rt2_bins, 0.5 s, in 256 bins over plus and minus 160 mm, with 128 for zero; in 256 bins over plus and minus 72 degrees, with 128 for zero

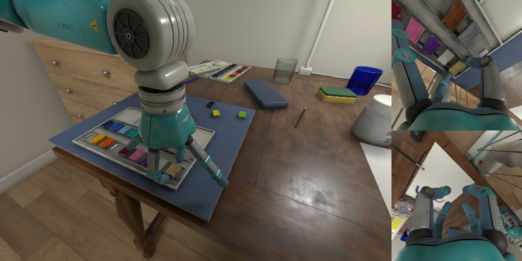R 336 -271 209, 1 1 -100, 0 100 1, 34, tips 0 -24 123, 24 0 123, 0 24 123, -24 0 123. L 314 180 31, 0 -1 -100, 100 4 0, 34, tips 0 24 123, 96 0 109, 0 -24 123, -96 0 109. Base. Head 29 37. Camera 153 42 267, 70 39 -60, 48 -88 0

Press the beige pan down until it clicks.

0 128 128 128 128 128 128 187 128 128 128 128 128 128 128 128 128 128 128 128 117 128 139 128 128 128 186 128 128 128 128 128 128 128 128 128 128 128 128 128 128 128 128 128
